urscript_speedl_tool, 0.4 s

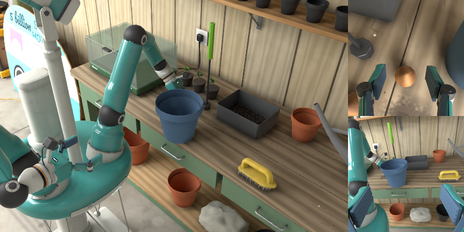R -240 670 744, 63 7 77, 77 8 -63, 96. L 68 971 1400, 59 73 -35, -51 0 -86, 60. Camera 1938, 0 60 80, 100 0 0

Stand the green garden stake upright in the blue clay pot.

speedl(in_tool([0.000, 0.000, 0.000, 0.00, 0.00, 0.00]), a=5) # right
rq_move(0) # right
speedl(in_tool([0.137, -0.051, -0.168, 0.05, 0.31, -0.04]), a=5) # left
rq_move(80) # left
